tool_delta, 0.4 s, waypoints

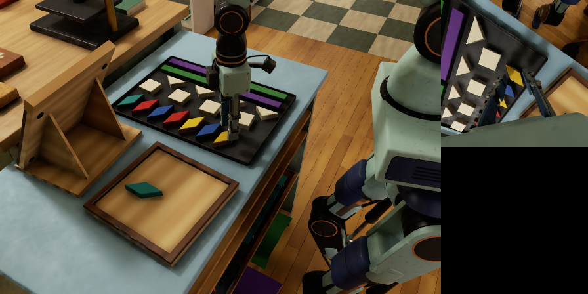R 22 636 730, 0 100 0, 28 0 -96, 42. Base. Camera 689, 0 70 72, 100 0 0

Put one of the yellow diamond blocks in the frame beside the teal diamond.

R500500515500499501500
